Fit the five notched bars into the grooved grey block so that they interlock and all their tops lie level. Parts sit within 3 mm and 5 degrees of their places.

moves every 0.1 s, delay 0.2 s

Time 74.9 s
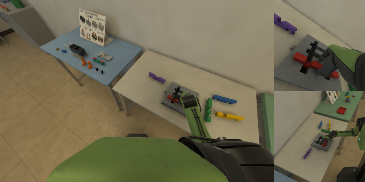C559 R585660327499600501562500578010t513529624i517564626m506544566r490537558e583626235

R501479500500501498500t501495500i498505499m500500506r500502506
R508476501501506498500t501498500m500500506
R514479501501511499500i499500500r500502503
R520486500501515500500m500500502r500501502
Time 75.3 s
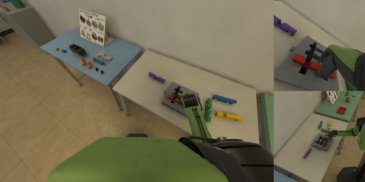C559 R585656327500600501562499578020t514523624i516571625m506543570r490538562e584625236

R524493500501518501500
R525497499501519501500
R525498499501519501500
R524498498501519500500m500500501
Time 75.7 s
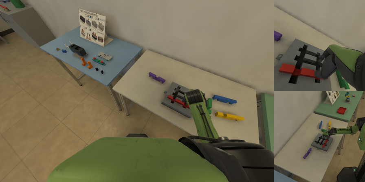C559 R592650327500600502577498564020t514523624i515571625m507543573r490540566e590622240

R524498498501518500500
R524499498502518500500
R523499497502519500500
R522499496502519500500
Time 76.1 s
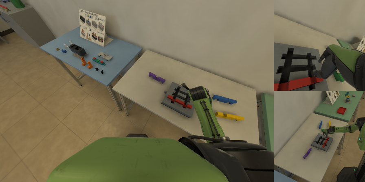C559 R604649327500600504593498537020t514523624i515571625m507543574r490540566e595618244

R523499496502519499500
R522500496502518499500
R521501496502518499500
R521501496503518499500
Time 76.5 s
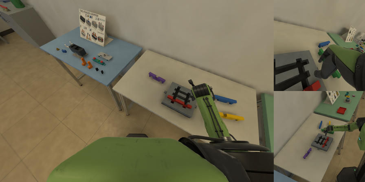C559 R612649326501600507599498513020t514523624i515571625m507543574r490540566e597617246

R520501495503518499500
R518502495502517499500
R516503495502516499500
R513504495502512499500
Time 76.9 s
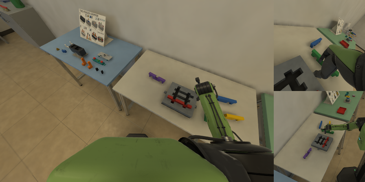C559 R621650324505599510599497486020t514523624i515571625m507543574r490540566e599615249

R510503496501509499500
hold
R502500499
R500500499500500500500
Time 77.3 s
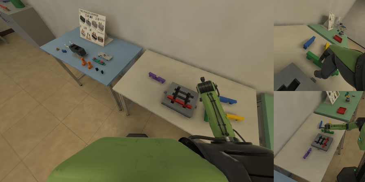C559 R627651322508599512595496468020t514523624i515571625m507543574r490540566e600614251

hold
B500500498
B500500489
B500500473
B500500461
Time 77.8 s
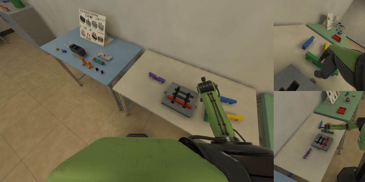C559 R627651322509599511594496466020t514523624i515571625m507543574r490540566e600614251

R501500499 B500500463
B500500478
hold
hold
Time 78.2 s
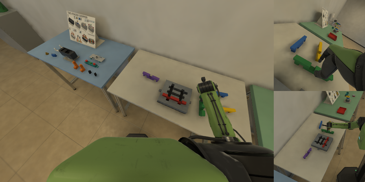C559 R627651322508599511594496466020t514523624i515571625m507543574r490540566e600614251

R499499501
hold
hold
hold
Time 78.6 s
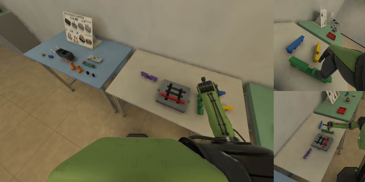C559 R627651322509599511594496466020t514523624i515571625m507543574r490540566e600614251

hold
hold
hold
hold
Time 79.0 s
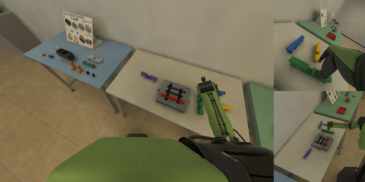C559 R627651322509599511594496466020t514523624i515571625m507543574r490540566e600614251

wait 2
R500505501
R500511501501500501500
R499515500501500502500
R499517500
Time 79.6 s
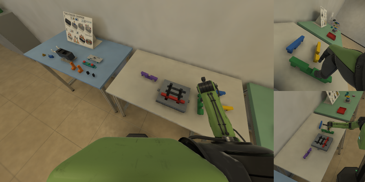C559 R627652322508599512594496466020t514523624i515571625m507543574r490540566e600614251

R500516500501500502500
R500514500
R500511500
R500509500500500501500
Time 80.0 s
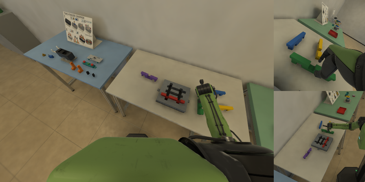C559 R627659322506599513594499466020t514523624i515571625m507543574r490540566e598616250

hold
R499501500
hold
hold
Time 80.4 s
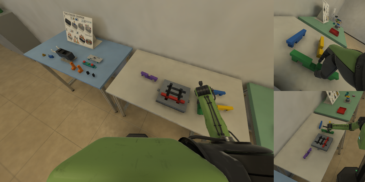C559 R627662322504599513594500466020t514523624i515571625m507543574r490540566e597616250

Rt501503500i500495500
Rt501511500i501488500
Ri501487500
Rt500510501i500494500
Rt500504499i501493498
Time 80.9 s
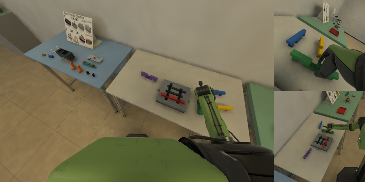C559 R627662322504599513594500466014t515526624i515566626m507543574r490540566e597616250

Rt501516494i503481493m500500497r500500498
Rt503526488i506471486r500500497
Rt503529487i505471486m500500497r500500497
Rt504530487i506471486m500500497r500500497
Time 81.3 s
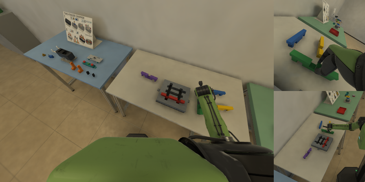C559 R627662322504599513594500466008t515530625i516562626m507543574r490540565e597616250

Rm500500497r500500497
Rm500500497
Rm500500497r500498497
hold
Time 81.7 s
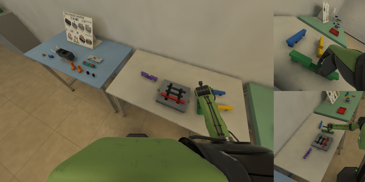C559 R627662322504599513594500466007t515530624i515561625m507544569r490540561e597617250

Rr500498499
hold
hold
hold
hold
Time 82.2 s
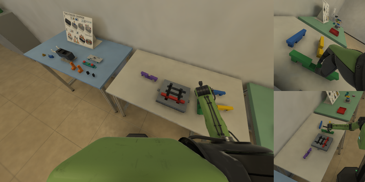C559 R627662322504599513594500466007t515530624i515561625m507544567r490538559e597616250

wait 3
R500489500500500499500
R500476501499500498500
R499464501499500496500
R499458501499499496500
R500466502500493495500
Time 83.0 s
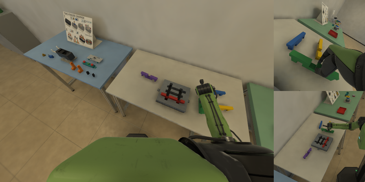C559 R627656323506599512594498466007t515530624i515561625m507544567r490538559e598615251

R502480504502487494500
R501490504503484494500
R499493505504483495500
R498496506503483495500
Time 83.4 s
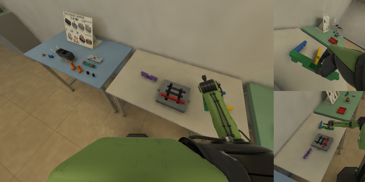C559 R628643324513598516598490481007t515530624i515561625m507544567r490538559e604610248

R498498507503483495500
R498498507503483495500
R496498506503482495500
R496498506503482496500
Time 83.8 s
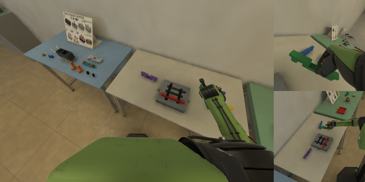C559 R627642327515596523599484503007t515530624i515561625m507544567r490538559e607608242

R496498506503483496500
R495499506503483496500
R494500506502482497500
R494499506502482497500
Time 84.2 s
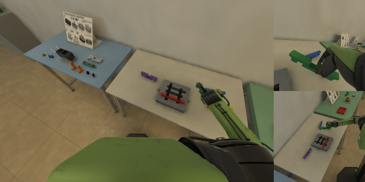C559 R626641329515594530593477527007t515530624i515561625m507544567r490538559e612601236

R494499506501482497500
R493499506501482497500
R493500506501482498500
R493499506501482498500
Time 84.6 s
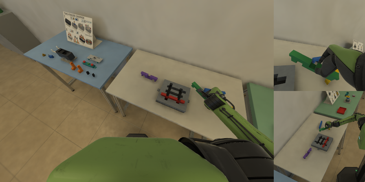C559 R623641333510593536580471553007t515530624i515561625m507544567r490538559e619590231

R494498506500482498500
R493497506500482498500
R492497506499482499500
R492497506499482499500
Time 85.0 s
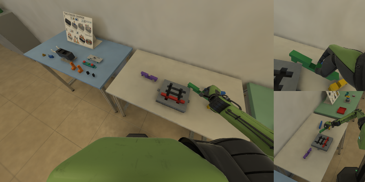C559 R620640335503593538565469570007t515530624i515561625m507544567r490538559e623582232

R493496506499482499500
R493495506498482499500
R492494506498482499500
R492494506498482499500
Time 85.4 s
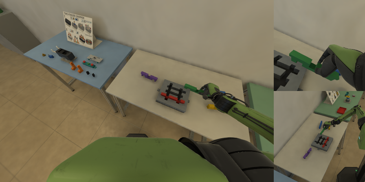C559 R617639338495593536543470585007t515530624i515561625m507544567r490538559e627570235

R492493505497482500500
R492492504497482500500
R492492504497482499500
R493491503497482499500
